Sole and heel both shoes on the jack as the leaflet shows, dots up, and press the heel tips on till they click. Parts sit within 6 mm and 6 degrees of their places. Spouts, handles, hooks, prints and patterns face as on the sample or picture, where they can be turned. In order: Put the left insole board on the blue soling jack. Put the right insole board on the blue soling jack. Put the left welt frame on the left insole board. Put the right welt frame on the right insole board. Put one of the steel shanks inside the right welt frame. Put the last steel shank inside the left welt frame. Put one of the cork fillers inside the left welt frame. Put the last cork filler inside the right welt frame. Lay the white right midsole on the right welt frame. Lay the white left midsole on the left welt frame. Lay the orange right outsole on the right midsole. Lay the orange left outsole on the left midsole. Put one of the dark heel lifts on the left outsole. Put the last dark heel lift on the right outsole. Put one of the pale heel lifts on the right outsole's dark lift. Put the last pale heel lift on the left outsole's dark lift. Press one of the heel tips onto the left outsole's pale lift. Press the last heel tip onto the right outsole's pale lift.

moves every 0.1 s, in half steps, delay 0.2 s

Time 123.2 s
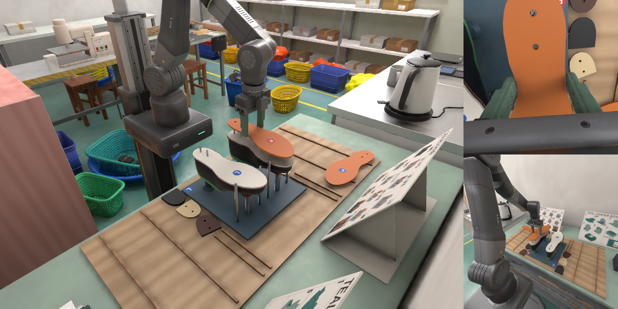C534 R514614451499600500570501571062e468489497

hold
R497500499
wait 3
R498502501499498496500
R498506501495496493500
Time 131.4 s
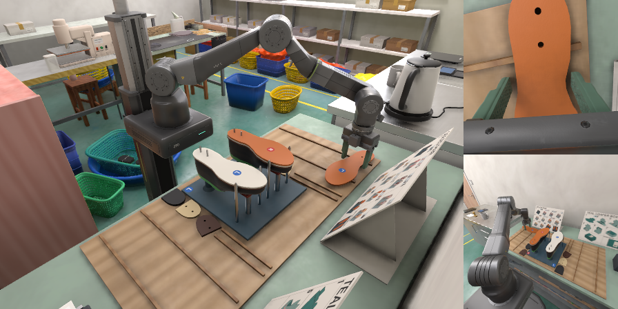C534 R606658465500600500562500422073e533551497

hold
R497498499502500499495
hold
R497498499500500500495
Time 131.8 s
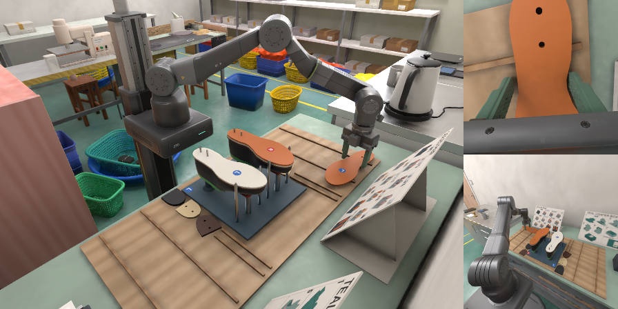C534 R606658466500600500562500422063e533550497

hold
hold
hold
hold
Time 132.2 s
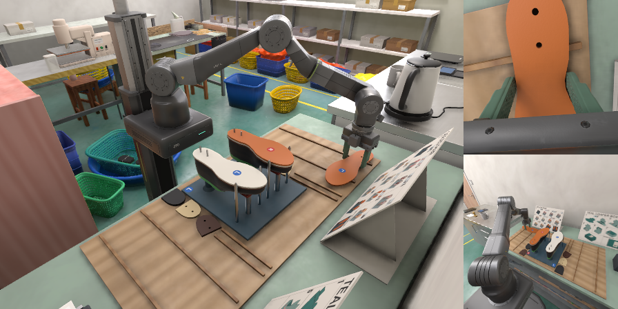C534 R606658465500600500562500422062e533551497

hold
R497482499
R496464500500498500505
R488434496500496500500
R477410492500492500500
R457392484500484500500
R439394481500476500500
